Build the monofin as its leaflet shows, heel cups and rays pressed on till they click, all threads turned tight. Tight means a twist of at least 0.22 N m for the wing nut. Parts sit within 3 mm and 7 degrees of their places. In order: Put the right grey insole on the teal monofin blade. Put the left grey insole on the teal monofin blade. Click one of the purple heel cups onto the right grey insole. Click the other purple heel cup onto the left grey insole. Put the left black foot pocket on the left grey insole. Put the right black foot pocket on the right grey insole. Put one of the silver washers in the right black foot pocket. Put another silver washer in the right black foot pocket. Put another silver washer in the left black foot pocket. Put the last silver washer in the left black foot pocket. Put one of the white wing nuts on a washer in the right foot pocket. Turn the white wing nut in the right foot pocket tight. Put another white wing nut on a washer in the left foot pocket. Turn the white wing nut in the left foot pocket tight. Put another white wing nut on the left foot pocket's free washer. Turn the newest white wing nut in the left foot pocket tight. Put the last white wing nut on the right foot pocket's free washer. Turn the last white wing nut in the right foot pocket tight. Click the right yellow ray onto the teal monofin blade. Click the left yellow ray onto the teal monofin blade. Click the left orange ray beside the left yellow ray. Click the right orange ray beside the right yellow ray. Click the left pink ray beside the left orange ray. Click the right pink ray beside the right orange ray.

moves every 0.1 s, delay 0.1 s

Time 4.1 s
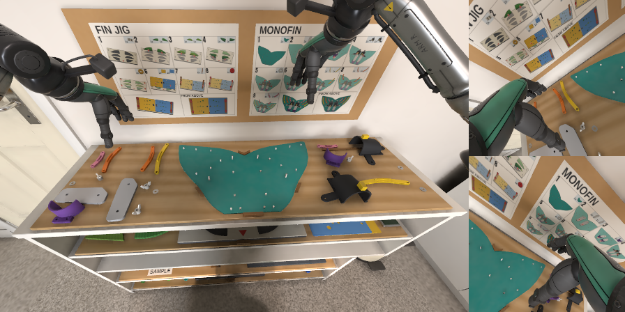C542 R543542359499600500493500600096t515488623i521606624m504606625r487607622l472604602e598541287 L427561340500600501506501400096t515512623i521394624m504394625r487393622l472396602e388561258 E497535

hold
R500503500 L500503500e501505501
R500512501e506502499 L500511501e502515503
R500522502499500500500e509508500 L500522501499500500500e503527505
R501527502e509514501 L500528501e503533506
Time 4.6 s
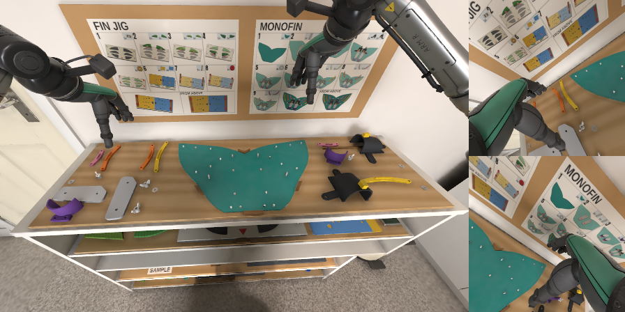C543 R543543358499600500494500600096t515488623i521606624m504606625r487607622l472604602e600539285 L427562339500600500506500400096t515512623i521394624m504394625r487393622l472396602e389563257 E497535

R500528501e508520502 L500529501e502534505
R500524500e507520502 L500524500e501531505
R500519498e505519503 L500518499e501528507
R500510497e503516505 L500511498e501524510
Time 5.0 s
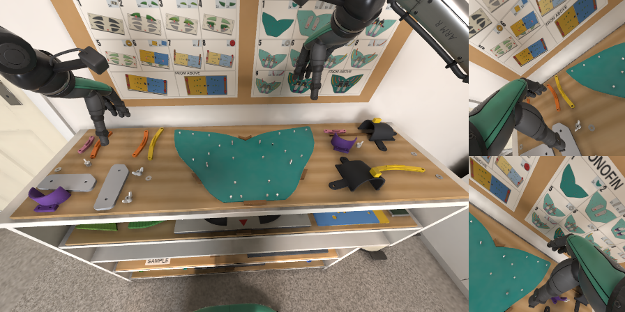C546 R543543353499600499493501600096t515488623i521606624m504606625r487607622l472604602e603535281 L427562334500600500506500400096t515512623i521394624m504394625r487393622l472396602e389565254 E497535

R500502498501500500500e502509504 L500502498501500500500e501515509
hold
hold
R500499498
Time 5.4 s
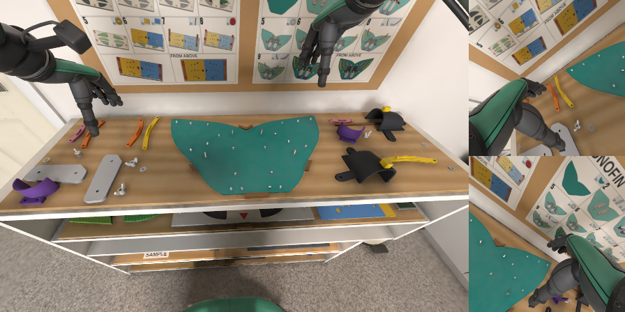C547 R543538350499600500493500600096t515488623i521606624m504606625r487607622l472604602e604533280 L427557332500600501506501400096t515512623i521394624m504394625r487393622l472396602e390563254 E497535

hold
E501502
E506514
E513529
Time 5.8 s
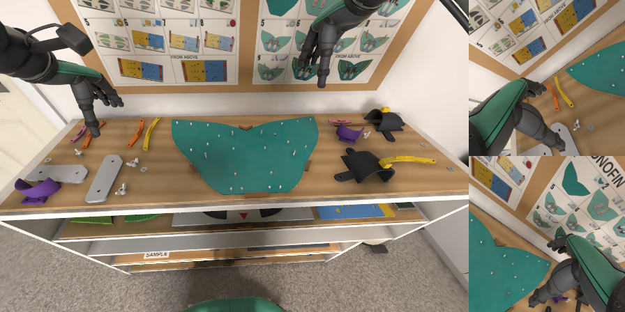C547 R544538350499600500494500600096t515488623i521606624m504606625r487607622l472604602e604533279 L428557332500600501506501400096t515512623i521394624m504394625r487393622l472396602e390563255 E497536

E516535
E512527
hold
hold
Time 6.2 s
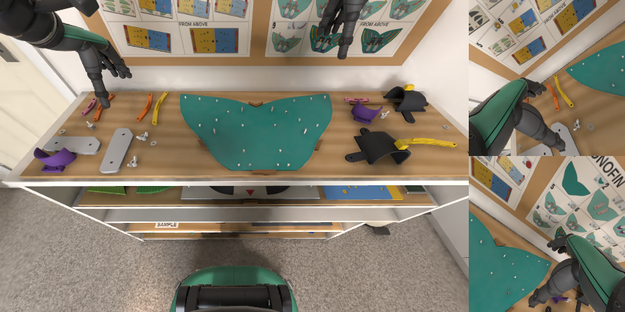C554 R550535350499600500499500600096t515488623i521606624m504606625r487607622l472604602e607530276 L433555337500600501501501400096t515512623i521394624m504394625r487393622l472396602e392561262 E500542

hold
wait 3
B500501500
B502507500
L500500500 B504518500
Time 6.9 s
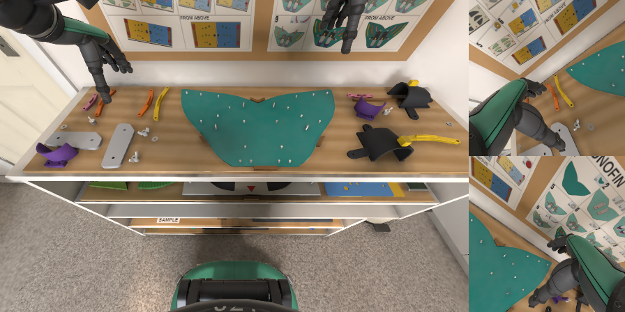C555 R550535350499600500499500600096t515488623i521606624m504606625r487607622l472604602e606530276 L433554338500600501500501400096t515512623i521394624m504394625r488393622l472396602e391561263 E500543

B507529500
B510540500
B513549501
B514557500
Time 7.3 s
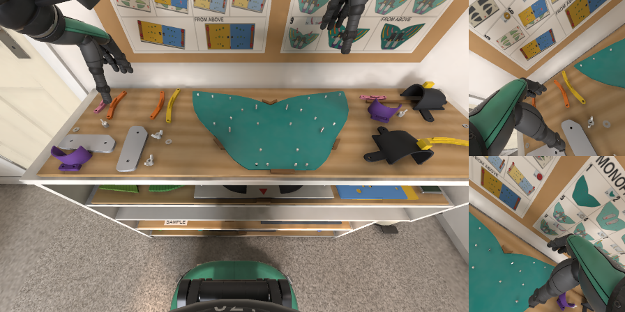C555 R550535350499600500499500600096t515488623i521606624m504606625r487607622l472604602e606530276 L433554338500600501500501400096t515512623i521394624m504394625r488393622l472396602e391561263 E500543

B516563500
B517567500
B517569501
B517568501
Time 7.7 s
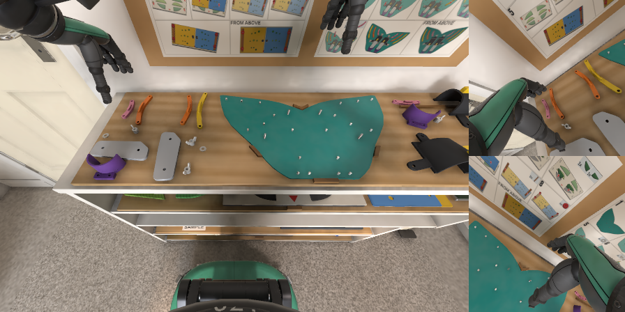C555 R550535350499600500499500600096t515488623i521606624m504606625r487607622l472604602e607530275 L434555338500600501500501400096t515512623i521394624m504394625r487393622l472396602e392561263 E500543

B516566500
B515561500
B514555500
B512547501
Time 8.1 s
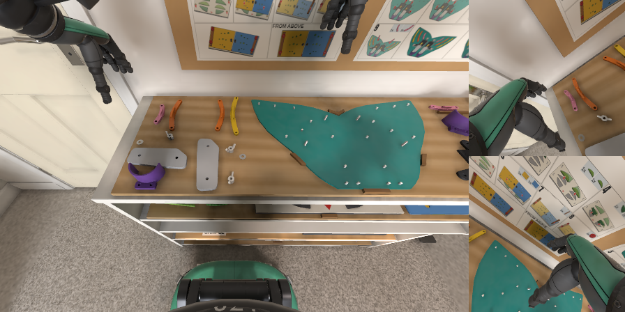C555 R551535350500600500499500600096t515488623i521606624m504606625r487607622l472604602e607530276 L434555338500600501500501400096t515512623i521394624m504394625r487393622l472396602e392561263 E500543

B509538500
B506527500
B504515500
hold
